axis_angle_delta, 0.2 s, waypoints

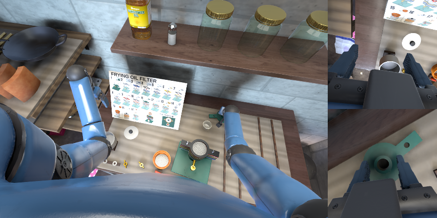R 642 -294 824, 44 -16 -88, -34 -94 0, 56. L 458 445 1030, 0 0 -100, 0 -100 0, 94. Base. Camera 96 13 1734, 48 10 -87, 19 -98 0

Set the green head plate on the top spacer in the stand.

right position: 0.0 0.0 -1.4; rotation: -0.20 -0.97 -0.13 0.2; gripper: 1.6
left position: 0.0 0.0 0.0
base: 0.0 0.0 0.0
